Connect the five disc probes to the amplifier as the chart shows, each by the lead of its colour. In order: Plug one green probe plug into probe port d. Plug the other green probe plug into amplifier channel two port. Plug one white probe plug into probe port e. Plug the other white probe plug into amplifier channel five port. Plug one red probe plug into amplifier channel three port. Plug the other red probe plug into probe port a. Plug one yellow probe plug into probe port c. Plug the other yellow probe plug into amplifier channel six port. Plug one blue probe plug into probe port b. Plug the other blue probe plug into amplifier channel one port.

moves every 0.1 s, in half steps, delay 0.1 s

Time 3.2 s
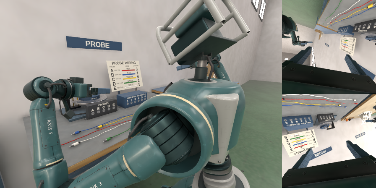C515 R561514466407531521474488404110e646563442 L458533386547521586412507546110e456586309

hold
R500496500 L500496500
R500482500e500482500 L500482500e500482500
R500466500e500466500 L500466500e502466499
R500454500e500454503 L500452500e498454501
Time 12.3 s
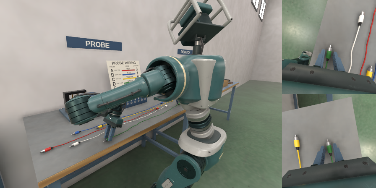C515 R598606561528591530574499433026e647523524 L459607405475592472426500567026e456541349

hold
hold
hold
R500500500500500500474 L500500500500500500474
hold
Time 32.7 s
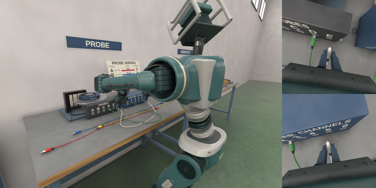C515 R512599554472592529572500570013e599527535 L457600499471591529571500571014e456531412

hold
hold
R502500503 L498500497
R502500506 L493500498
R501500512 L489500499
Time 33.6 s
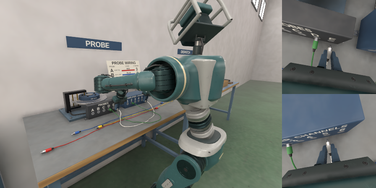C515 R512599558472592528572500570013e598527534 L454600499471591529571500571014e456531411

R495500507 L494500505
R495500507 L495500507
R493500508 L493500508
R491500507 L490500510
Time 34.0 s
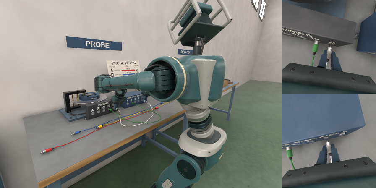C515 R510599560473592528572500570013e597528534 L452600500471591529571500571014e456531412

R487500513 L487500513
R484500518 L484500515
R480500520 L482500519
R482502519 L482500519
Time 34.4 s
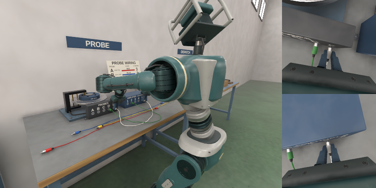C515 R509599560474592527572500570013e594528534 L451600501472592528571500571014e457531414

L487500513
R497500505 L497500505
R502500499 L502500499
R503500498 L503500498
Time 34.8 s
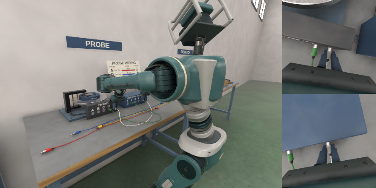C515 R508599561473592528572500570014e594528534 L450600502472592528571500571014e457531414

hold
L502500499
hold
R502500499500500500512 L502500499499500498512
hold
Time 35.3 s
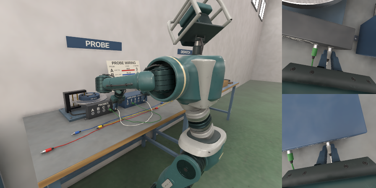C515 R508599561472592528572500570013e595528534 L450600502471591529571500571014e457531413

hold
hold
L500498500
R503492498 L503490495
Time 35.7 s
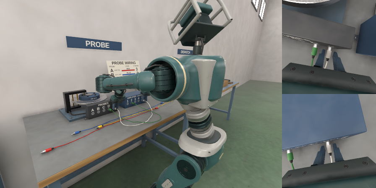C515 R508599561472592528572500570025e595528534 L450600502472592528571500571026e457531414

R508484494e512484503 L507480489
R515470486500504500500 L514462479
R519462482500510500500 L517446464
R521462481500520500500 L503442439500492500500
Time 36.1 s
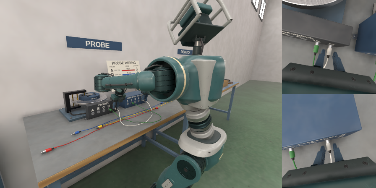C515 R510595560473592529572500569025e597525534 L452595499472592528571500571026e455529411

R521468481500528500500 L486452417500484500500
R520474480500532500500 L467470409500474500500e475474423
R521478478500534500500 L453486407500466500500
R523482477499534498500 L447496407499462498500
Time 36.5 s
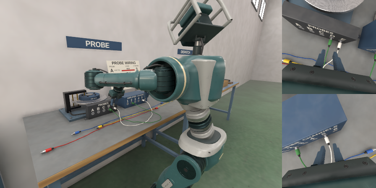C515 R515588555478592534584500554025e600522535 L450585483468591526563500578026e450523397

R523484477499532498500 L445500406497462500500
R523486474500532500500 L446500408498462501500
R525488473500534500500 L447498409500462500500
R523490472500534500500 L449498408500462500500
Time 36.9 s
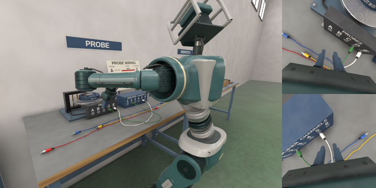C515 R520584550487592538595500531025e600520535 L438584463462591515538500592026e447522381

R523494472500532500500 L449500408500462500500
R525496470499532498500 L447500409498462501500
R525496470499534498500 L447498409498462501500
R524498469500534500500 L449498408500464500500
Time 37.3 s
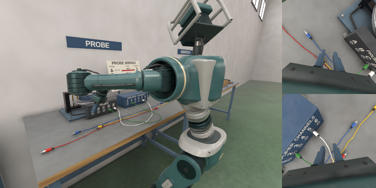C515 R525582544497592540600500507025e599519535 L426584443459591504510500599026e448522367

R524500469500532500500 L449498408500464500500
R524500469500532500500 L449498408498462501500e513492452
R525502470500532500500 L450498410498462501500e514492456
R525506470499532498500 L450498410501462502500e515496458
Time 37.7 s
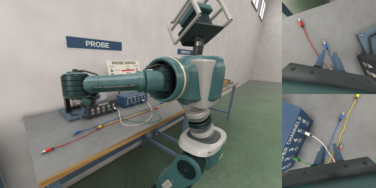C515 R530582537507592539598501481025e598520535 L415583423459591492482501598026e451521355

R522510470499534498500 L449498408501462502500
R521516471500534500500 L449498408500464500500
R520522474500532500500 L451500409498464501500
R517528479500532500500 L453510410498462501500
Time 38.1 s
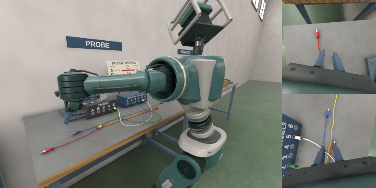C515 R535584530517592536590500457025e596522535 L404583403462591481455500589026e454520346

R512530486500532500500 L455526416500464500500
R507534489499528498500 L466546440500474500500
R503532495500522500500 L480558465498484501500
R502528499500514500500 L492548486500492503500
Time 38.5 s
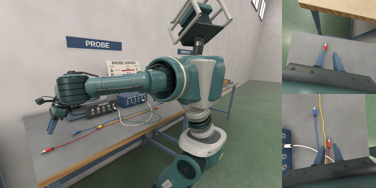C515 R538591527525592531578500438025e594526534 L395588386468590472434500575026e456522343

R500520500 L500532497
R502512499 L503516500500500500500
hold
hold
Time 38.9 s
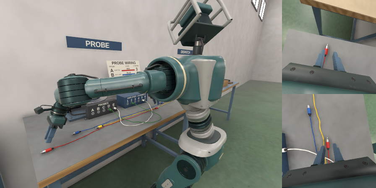C515 R538595526527592529574500433025e593529533 L394596384468590470431500573026e455523344

L500500500
R498500501500500500497
R500502503500502500500 L499502498
R502506506500504500500 L501508494
R503510510500508500500 L503516490
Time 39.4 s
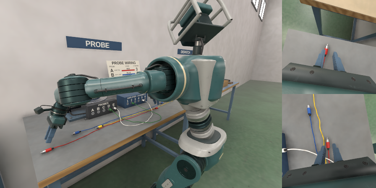C515 R538596526527592529574500432022e593529533 L394596384468590470431500573026e455523344

R504516512500512500500 L503522490
R503522510500514500500 L501530492
R503526508500514500500 L499534493
R501530504500508500500 L499534496
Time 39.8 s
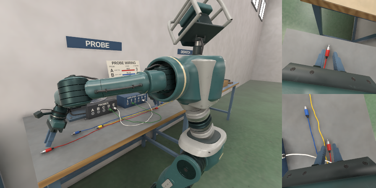C515 R539599529529592527568500427022e593531533 L394601382468590470431500573026e455524344

R502532503500504500500 L498528497
R501526502 L499520498
R501514502 L500510500
R500506500e497496500 L500506500
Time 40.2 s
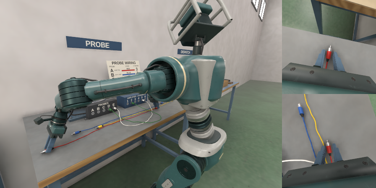C515 R540605530531592525565500424022e593534533 L394607381468590470431500573026e455526345

hold
hold
hold
R500500500500500500477 L500500500500500500475
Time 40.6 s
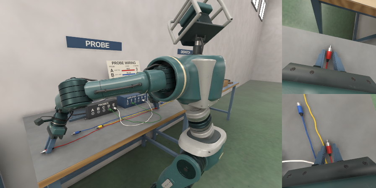C515 R540606530531592526565500424022e592533533 L394608381468590470431500573025e455526345

hold
hold
hold
hold
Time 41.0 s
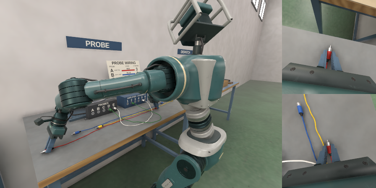C515 R540606530530592526565500424014e592533533 L394608381468590470431500573014e455526345

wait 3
R500498500 L500498500
R498490497 L504490502
R495478497 L507476505
R489458493 L511456511
R484442490500496500500 L516440520
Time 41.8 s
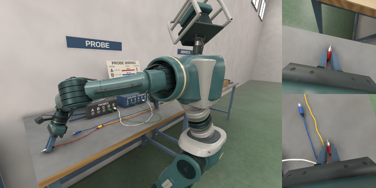C515 R539604529531592526565500424014e592532533 L394605381468590470431500573014e455525344

R477436490500486500500 L527428535500506500500
R474438493500474500500 L537426550500514500500
R476446496500466500500 L538436559499522498500
R476454498500464500500 L538450562499530498500
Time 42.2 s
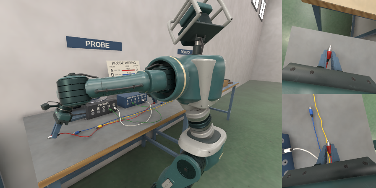C515 R534591527527592529572500431014e590526533 L400591389466590472435499576014e456522342

R474460500500466500500 L536462563500536500500e495488507
R473460498500466500500 L538466564500538500500e493486508
R472460497500464500500 L538470564500536500500
R470460498500464500500 L538472564500536500500
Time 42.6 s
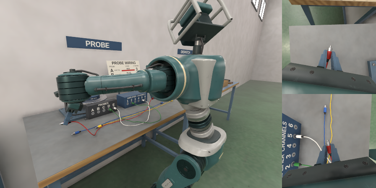C515 R529581527519592535588500453014e589521533 L408581402461590481457500590014e455520343

R469460499500464500500 L539472566500536500500
R467464500500464500500 L539474566500536500500
R466466501500466500500 L539472566500536500500
R462470504500466500500 L539472566500538500500
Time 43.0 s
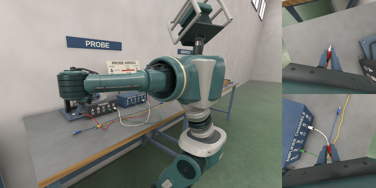C515 R522573527509592539598500479014e587516533 L417575417457590492483500599014e453519347

R458476505500464500500 L540472568500538500500
R455488507501464502500 L539474566500536500500
R456504512501464502500 L540476568500536500500
R460518514500466500500 L539482569500536500500e489484541
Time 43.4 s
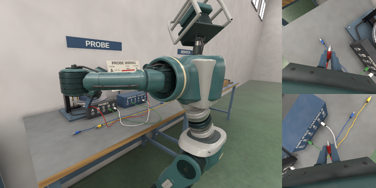C515 R513568528498592540600500505014e585513532 L425569431457590505511500599014e451517354

R465528514500466500500 L534494573500536500500e489486544
R470536513500464500500 L525508574500536500500e489502544
R475540514500464500500 L514526570500536500500e491510540
R477540513498464501500 L504544563500536500500
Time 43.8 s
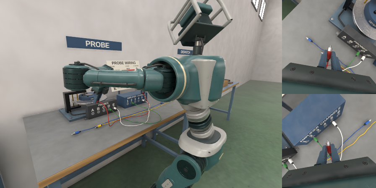C515 R505573531488592538595500532014e583516532 L433568447460590516538501593014e449516363

R481542512498464501500 L495558552500538500500
R483542514500466500500 L485566542502536499500
R483544514500466500500 L476576537502532499500
R480548513501466502500 L470584533501526502500
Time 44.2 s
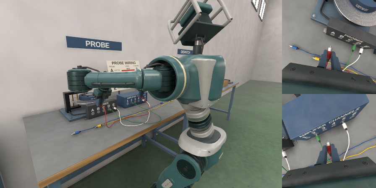C515 R501582534478592533583500556014e585520532 L432579459466590526562500579014e448520370

R480556516501476502500 L472580529501516502500
R479558519498488501500 L474568523
R484544515 L481550515
R491526507 L489530509
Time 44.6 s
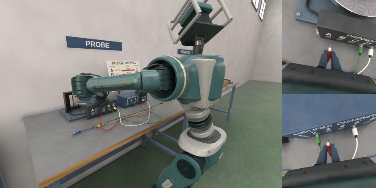C515 R497594538472592528571500570014e584526532 L427596466470590531571500570014e448527376

R497510502 L494512502
hold
R500500500
hold
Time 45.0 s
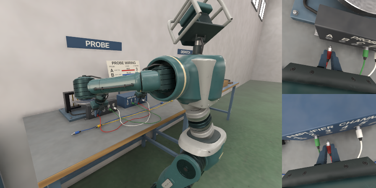C515 R495598539472592528571501570014e583528531 L425600467470590531571500570014e448529378

hold
hold
R501500504 L497500500
R500500510 L492500499
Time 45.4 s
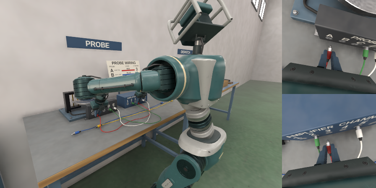C515 R495598539472592528571501570014e583528531 L425600467470590531571500570014e448529378

R498500517 L483500501
R496500521499500498500 L478502504
R495500517 L482502506
R493500511 L488500507
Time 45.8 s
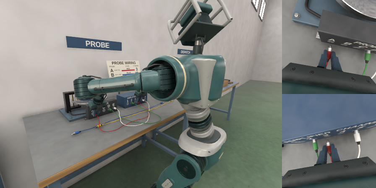C515 R495598543472592527571501570014e583528531 L421600467470590531571500570014e448529379

R492500506 L492498506
R491500507 L491498507
R490500510 L490500510
R489500511 L489500511
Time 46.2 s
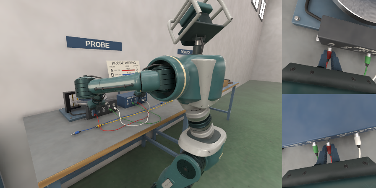C515 R493598544473592527571500570014e581529530 L419600469470590531571500570014e448529381

R484500515 L485500517
R482500519 L482500519501498502500
R484500518 L484500518
R487500513 L487500513
